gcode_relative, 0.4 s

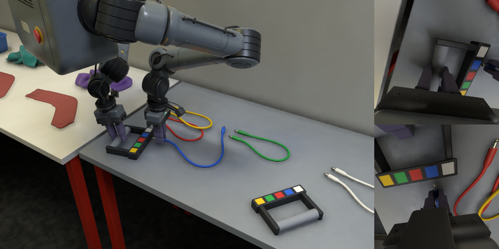R 215 -92 827, 0 0 -100, 86 51 0, 13. L 113 19 819, 11 -18 -98, 51 -84 21, 27. Base. Camera -375 -987 1589, 52 65 -55, 77 -64 -4

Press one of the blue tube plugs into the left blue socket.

T1 G91 G1 X-2.6 Y6.0 Z-4.3 A0.0 B0.0 C0.0 S0.0
T2 G91 G1 X0.0 Y0.0 Z0.0 A0.0 B0.0 C0.0 S0.0
